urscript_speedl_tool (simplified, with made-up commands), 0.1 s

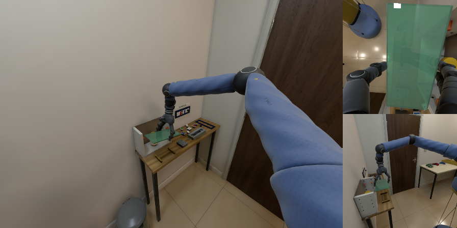R -40 516 728, -12 98 -16, -66 4 75, 121, tips 0 -42 180, 15 101 172, -15 102 171. Base. Camera 730, 0 42 91, 100 0 0

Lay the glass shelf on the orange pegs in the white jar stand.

speedl(in_tool([0.005, 0.001, -0.008, 0.03, 0.01, 0.02]), a=5)
rq_move(76)
set_thumb([0.000, 0.000, 0.000])
set_index([0.000, 0.000, 0.000])
set_middle([0.000, 0.000, 0.000])
set_base([0.000, 0.000, 0.00])
